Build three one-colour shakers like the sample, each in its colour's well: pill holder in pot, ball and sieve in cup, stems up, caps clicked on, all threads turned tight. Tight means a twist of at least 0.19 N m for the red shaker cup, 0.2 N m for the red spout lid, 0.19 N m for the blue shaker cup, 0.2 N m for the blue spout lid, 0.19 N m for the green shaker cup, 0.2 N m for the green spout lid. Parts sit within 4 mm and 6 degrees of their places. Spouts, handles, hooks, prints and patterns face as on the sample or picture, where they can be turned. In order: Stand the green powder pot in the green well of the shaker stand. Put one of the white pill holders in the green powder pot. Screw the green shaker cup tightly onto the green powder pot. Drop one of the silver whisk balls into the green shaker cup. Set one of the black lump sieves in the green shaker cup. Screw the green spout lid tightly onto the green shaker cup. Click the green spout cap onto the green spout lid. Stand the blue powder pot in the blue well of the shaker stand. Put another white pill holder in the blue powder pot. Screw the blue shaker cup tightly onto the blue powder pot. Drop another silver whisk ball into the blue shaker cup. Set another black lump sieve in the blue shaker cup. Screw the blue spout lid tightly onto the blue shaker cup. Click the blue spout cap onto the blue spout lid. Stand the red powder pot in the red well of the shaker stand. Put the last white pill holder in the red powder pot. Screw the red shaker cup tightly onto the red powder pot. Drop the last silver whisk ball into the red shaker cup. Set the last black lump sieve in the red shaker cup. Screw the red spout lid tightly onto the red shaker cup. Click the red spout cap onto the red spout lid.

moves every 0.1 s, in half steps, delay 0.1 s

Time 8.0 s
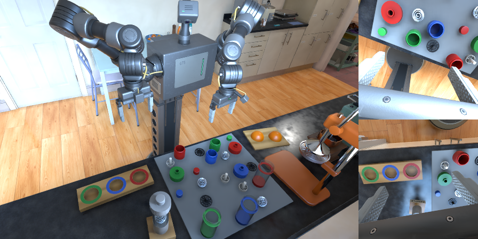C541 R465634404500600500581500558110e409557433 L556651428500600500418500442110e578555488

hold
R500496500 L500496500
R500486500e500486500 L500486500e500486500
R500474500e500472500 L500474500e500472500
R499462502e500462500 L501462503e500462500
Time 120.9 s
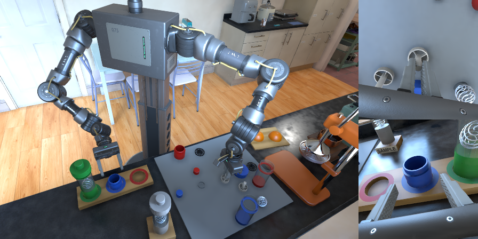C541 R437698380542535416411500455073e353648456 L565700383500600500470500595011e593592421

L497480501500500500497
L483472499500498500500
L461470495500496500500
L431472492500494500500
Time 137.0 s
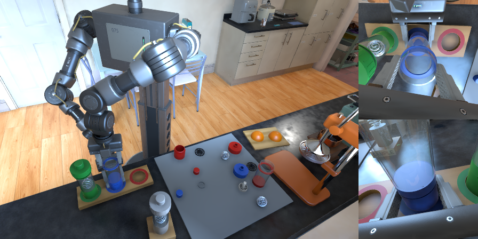C541 R444702367543534417411500454056e364648450 L443668370499600499600501504060e494564382

L502502501501606498500e498506499
L502502501503606499500
L503502499503608499500e498506499
L503502499501606498500
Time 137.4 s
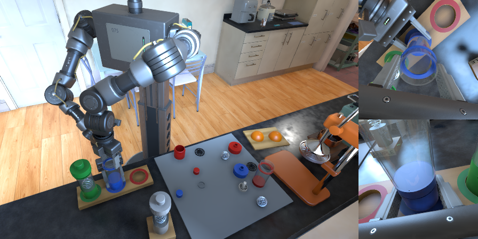C541 R444702367543534417411500454056e364648451 L442668370499600500573500432060e494565382

L504502502500604500500e500500500
L502502501500604500500
L503502499501602498500e501506498
L503502499501588498500
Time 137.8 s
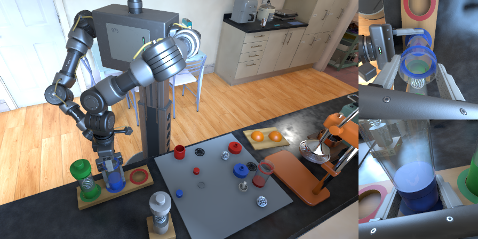C541 R444702367543534416411500454056e364648451 L443668370499600499505500400060e494564382

L503502499501574498500
L502502501501556498500e497500501
L502502501501540498500e504512497
L502502501501534498500
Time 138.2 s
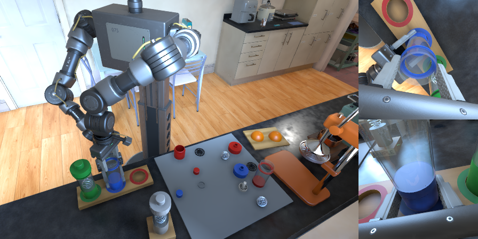C541 R444702367543534416411500454056e364648451 L443668370500600500457499410060e494565382

L503502499501534498500
L502502501500534500500
L502502501500532500500
L502502501501524498500
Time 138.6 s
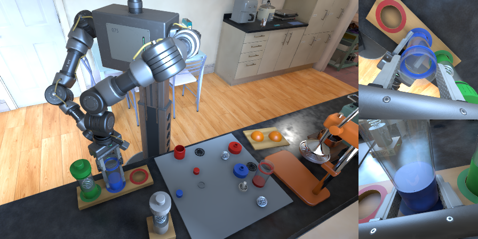C541 R444702367543534416411500455056e364648451 L443668370499600500437499423060e493564382

R500500500 L501502498501516498500e498506499
L501502498501514498500
L502502501500512500500
L502502501500512500500e504508497
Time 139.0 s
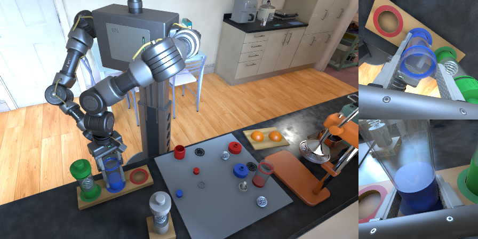C541 R443702367542534416411500455056e364648451 L442668370500600500428500430060e494564382

R500500500500498500500 L500500500500498500500e500500500
hold
hold
hold
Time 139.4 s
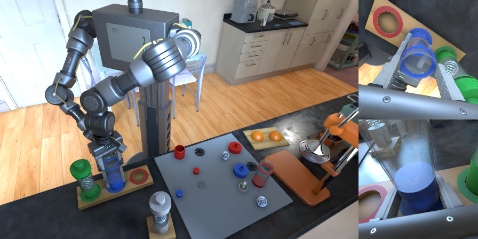C541 R444702367542534416411500455056e364648451 L443668370499600500429499430060e493564382

R500500500
L500500500500502500500
L500500500500506500500
L500500500500508500500
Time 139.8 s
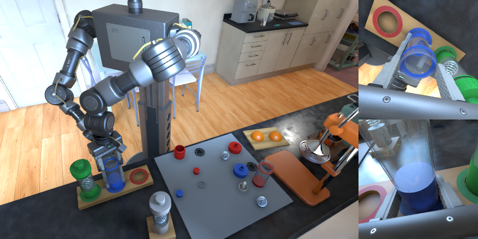C541 R443702367542534416410500456056e364648451 L442668370499600500428499431060e493564382

hold
L500500500500506500500
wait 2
L500500500500504500510
L502500501500504500509
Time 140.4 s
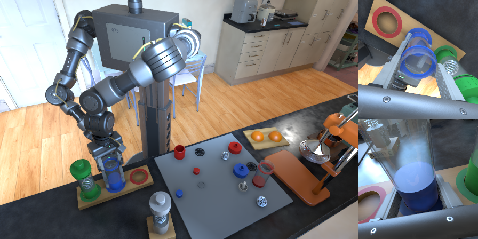C541 R443702367541534415410500457056e364649451 L442668370499600500427499432060e493564382

hold
L500500500
L500494500500500500500
L500480500501492498500
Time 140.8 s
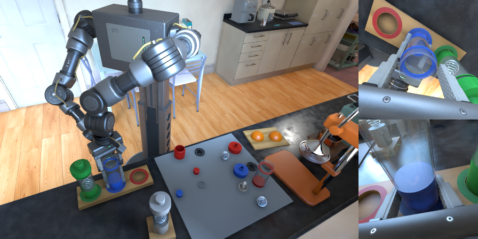C541 R444702367543534416411500455056e364648451 L443668370499600500426500433069e493564382

L504466502501486498500
L509462504500486500500
L526466510500486500486
L554478521500484500500
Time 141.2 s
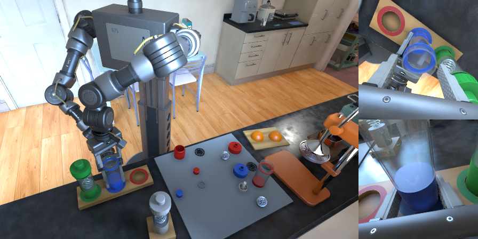C541 R443702367542534416411500455056e364648451 L444662370500600500432500426069e497559382

L579490528500484500500
L596502536500484500500
L606508539501484498500
L607512539501484498500
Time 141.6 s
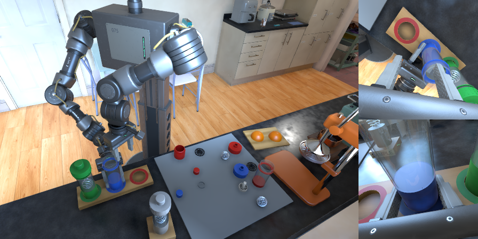C541 R443702367542534416411500455056e364648451 L461660377500600500442500419055e516558381

L605514540502484501500e608520506
L605518540502486501500e609530512
L607520541501486498500e610538516
L605522540501484498500e608542524
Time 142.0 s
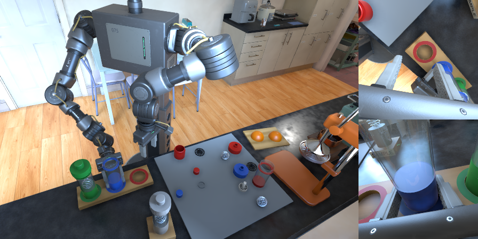C541 R443702367542534416411500455056e364648451 L484664385500600500451500413055e540563383

L603524539500484500500e610538534
L605524540500484500500
L605524540501484498500
L603528539501484498500e608544562
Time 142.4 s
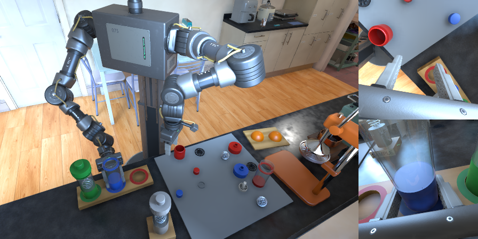C541 R444702367542534416411500455056e364648451 L507668393499600500462500407055e563571392

L603530539500486500500e610548576
L603530539500486500500e603540586
L603530539501484498500e598538597
L603532539501484498500
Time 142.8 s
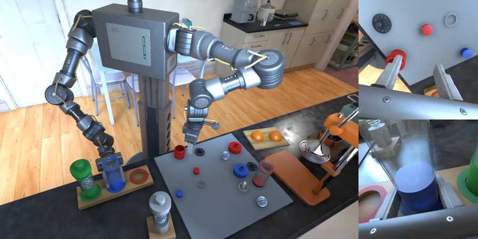C541 R443702367542534416411500455056e364648451 L529675401500600500473500404055e586580410

L599534538500484500500
L598536537500484500500
L599540538498484499500
L594540535499484497500e543516602
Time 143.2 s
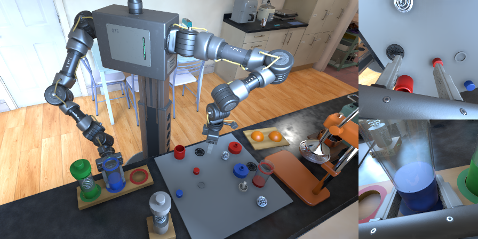C541 R444702367542534416411500455056e364648450 L551682409499600500484500401055e601588436

L584540533501484498500e528506582
L566540524500486500500e517496554
L547536518500486500500e508494530
L529528509500484500500
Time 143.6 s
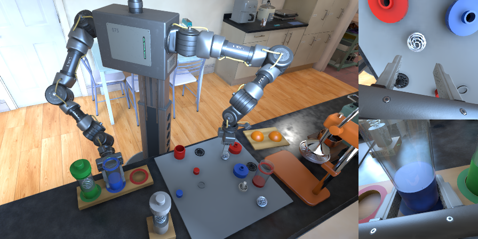C541 R444702367542534416411500455056e364648451 L567691415500600501495501400055e606588449

L512520503498486499500
L504510502
hold
hold
